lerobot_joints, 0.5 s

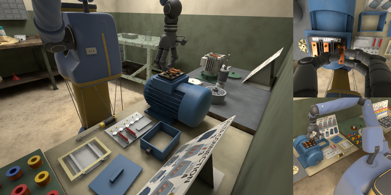R joints 130 7 -111 100 -68 37 -95, 681 125 285, 0 0 -100, 12 -99 0, 9, tips 0 -17 159, 15 14 160, -15 14 160. Torso joints 506. Camera 1155 -418 534, -65 57 -51, 65 76 2
{"j1.pos": 130.3, "j2.pos": 7.3, "j3.pos": -111.4, "j4.pos": 99.6, "j5.pos": -68.0, "j6.pos": 36.7, "j7.pos": -94.9, "grip.pos": 6, "thumb_x.pos": 0.0, "thumb_y.pos": -16.8, "thumb_z.pos": 158.8, "index_x.pos": 15.2, "index_y.pos": 14.4, "index_z.pos": 160.2, "middle_x.pos": -15.2, "middle_y.pos": 14.4, "middle_z.pos": 160.1, "t1.pos": 506.3}

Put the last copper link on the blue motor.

{"j1.pos": 129.6, "j2.pos": 6.2, "j3.pos": -110.9, "j4.pos": 99.1, "j5.pos": -67.6, "j6.pos": 36.2, "j7.pos": -94.1, "grip.pos": 0, "thumb_x.pos": 0.0, "thumb_y.pos": -11.9, "thumb_z.pos": 155.8, "index_x.pos": 15.2, "index_y.pos": 11.1, "index_z.pos": 157.9, "middle_x.pos": -15.2, "middle_y.pos": 11.0, "middle_z.pos": 158.3, "t1.pos": 506.3}
